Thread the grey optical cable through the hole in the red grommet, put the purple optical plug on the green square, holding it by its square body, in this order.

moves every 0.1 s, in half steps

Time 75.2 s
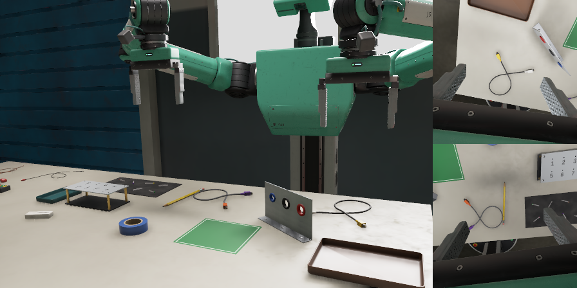C510 R464514483500600500408500540110e437472571 L568524431500600500408500538110e654481467

R501498502500500500460 L501498502
R508504505500494500460 L509498499
R516512507500484500460 L522498494
R529524510500468500460 L540498485
R543536514500452500464 L557498478
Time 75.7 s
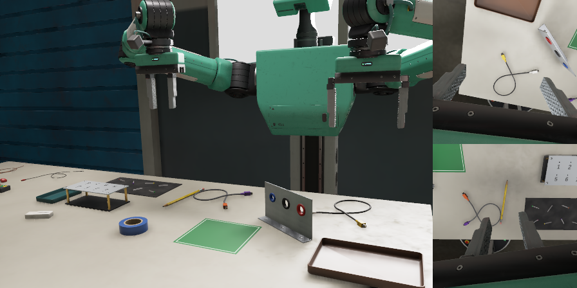C510 R467517484501600500404500529041e436473570 L572524429500600500408500538110e657482467

R556552520500436500500 L568498473
R565562524500424500500e499526487 L574498472
R573568524500418500500e501526483 L572498473
R575570525500416500500e502530480 L570498472
R574570526500416500500e503534477 L557498478
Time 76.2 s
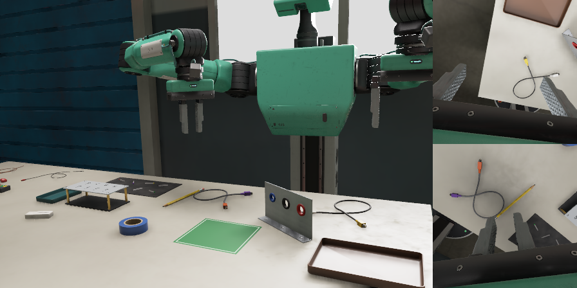C510 R486535490500600500411500455026e436480568 L592524421500600500408500538110e669484470

R574572526500414500500e507534473 L540498485
R574570526500414500500e511532468 L522498494
R574572526500414500500e515534463
R571572525500418500500
R567574523500422500500
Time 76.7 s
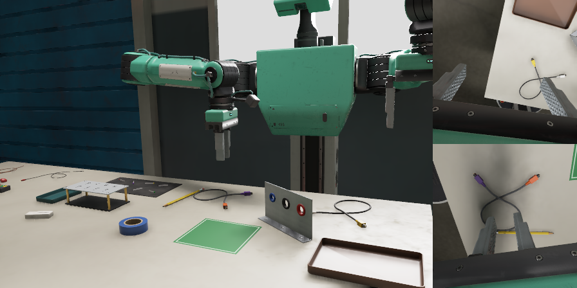C510 R505555496499600500467500406026e438488560 L596524419500600500408500538110e673484471

R559570521500430500500
R551564519500442500500
R537552515499458498500 L501498502
R525538511499470498500e510518485
R513522506500484500500 L499498503
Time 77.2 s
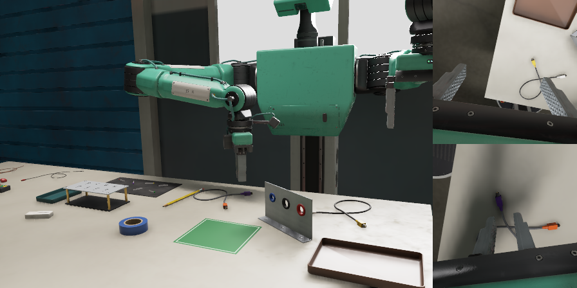C510 R515568499500600500508500400026e442497553 L596524419500600500408500538110e673484471

R505508504500494500500
hold
hold
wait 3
R499496503 L500496504
hold
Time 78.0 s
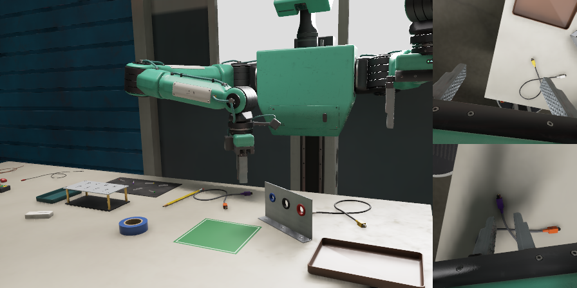C510 R516569499500600500510500401026e442497553 L596524419500600500408500538110e673484471

hold
hold
R499512505500500500493
R498526508
R497538511
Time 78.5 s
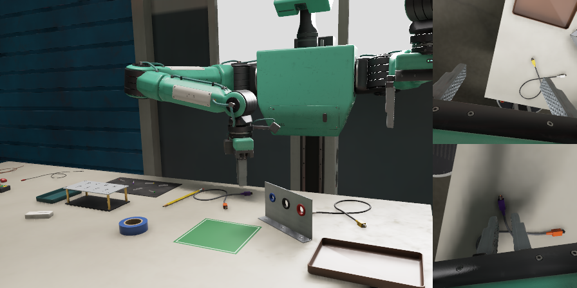C510 R516573500500600500510500401019e442498553 L596524420500600500408500538110e673484471

R498538508500502500500
R499534505
R499524503
hold
R501502502
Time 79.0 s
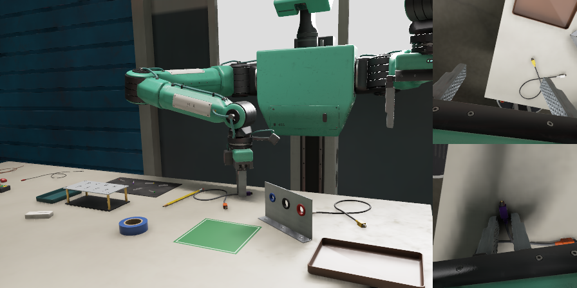C510 R515579501500600501509501400019e442503553 L596524420500600500408500538110e673484471

hold
hold
R499498503500500500494
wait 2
R499498503498500501495
hold
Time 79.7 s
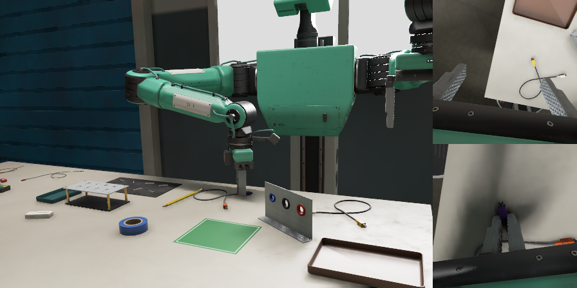C510 R515579501500600501509501400009e442503553 L596524420500600500408500538110e673484471

R501500502500500500497
hold
hold
hold
hold
R503484498499510498500
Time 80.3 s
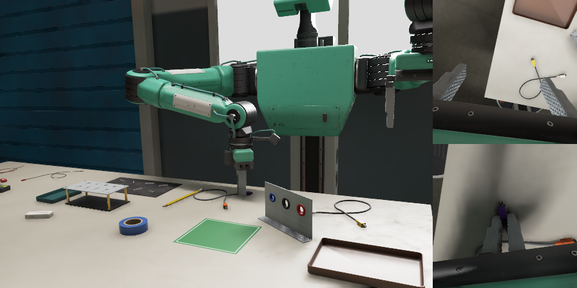C510 R516579501500600500509500400009e442503553 L596524420500600500408500538110e673484471

R508466493499524498500
R512448486497542499500e509474488 Le493502497
R518442480500556500500e517468478
R526442473500568500500e520472474
R530450473499576498500e525480471
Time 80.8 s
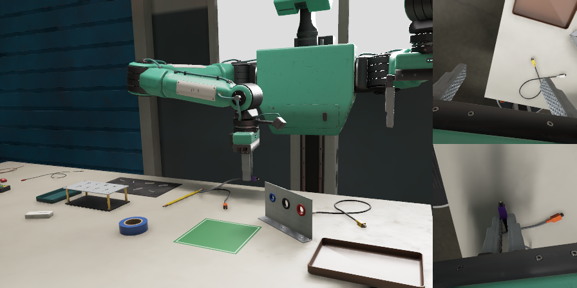C510 R520568496500600500469500405009e445497549 L596524420500600500408500538110e673484471

R531454470499580498500e528480469 Le496496500
R533452469500580500500
R531452470500580500500
R532454472499580498500
R531452470499582498500e534476471
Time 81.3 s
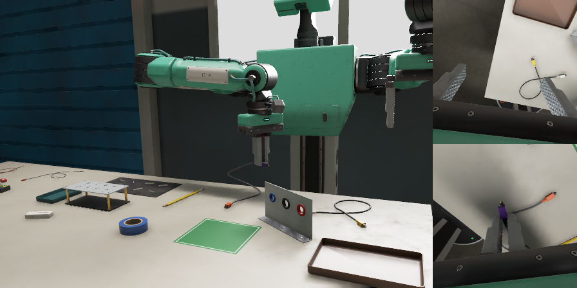C510 R529554487500600500410500456009e452491541 L596524420500600500408500538110e673483471

R531454470499578498500e535470472
R531454470499580498500e536468474
R531456470500580500500
R534464463500580500500
R537478452499578498500
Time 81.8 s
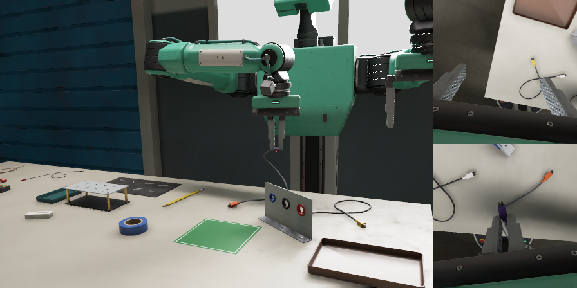C510 R536545479500600500402500520009e462483534 L596524420500600500408500538110e673483471

R538504435499574498500
R542526422499568498500e571512451
R541544417499556498500
R537552417497546499500
R534560417498540501500
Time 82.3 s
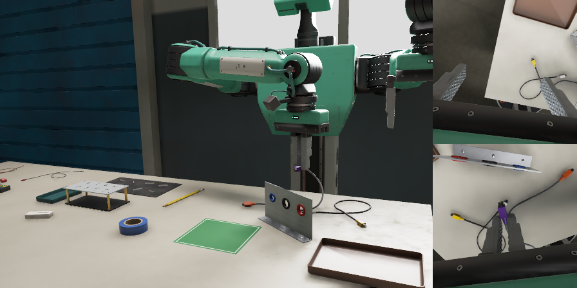C510 R548553456500600500431500572009e480487523 L596524419500600500408500538110e673483471

R533560419498538501500 L498496504
R529556424497536499500
R520548432497532499500
R502532450497520499500
R489516469497510499500
